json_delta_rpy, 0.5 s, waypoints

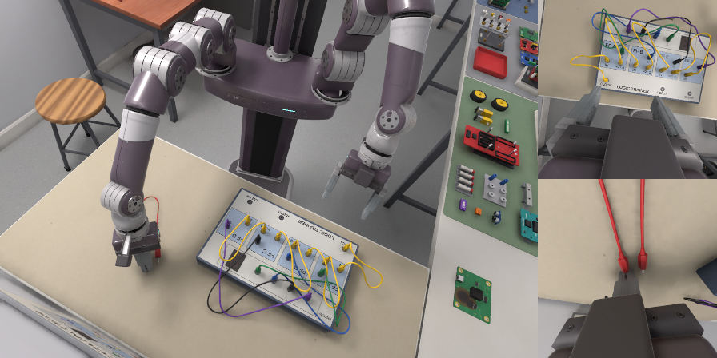R 665 -190 16, 30 15 -94, -45 89 0, 3. L 466 254 198, 42 -13 -90, -27 -96 1, 90. Base. Camera 860 64 806, -56 0 -83, -19 97 12

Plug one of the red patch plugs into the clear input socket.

{"right": {"position": {"x": 0.8, "y": -0.5, "z": 58.2}, "rotation": {"roll": -2.2, "pitch": -2.2, "yaw": 8.2}, "grip": 0.00}, "left": {"position": {"x": -48.2, "y": -118.0, "z": -14.0}, "rotation": {"roll": -1.9, "pitch": -5.4, "yaw": -10.3}}, "base": {"forward": 0.1, "left": 0.0, "turn_left": 0.0}}
